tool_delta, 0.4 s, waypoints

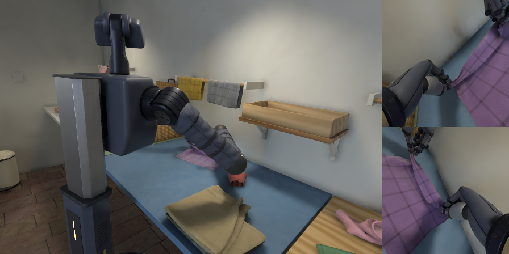R 197 480 1192, 18 96 21, 5 -22 97, 0, tips 13 45 124, 21 48 125, 2 53 127, -12 47 122, -28 49 110. L 22 484 1342, 18 96 21, -81 26 -52, 0, tips 15 -38 125, 23 -52 126, 5 -53 126, -13 -47 122, -28 -49 110. Base. Camera 556, 1 27 96, 100 -5 0

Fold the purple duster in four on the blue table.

R499497494502503497500t507533482i498483492m503486493l500500500 L504507491497500496500t505463481i496519491m500511494l500499500 B500500500
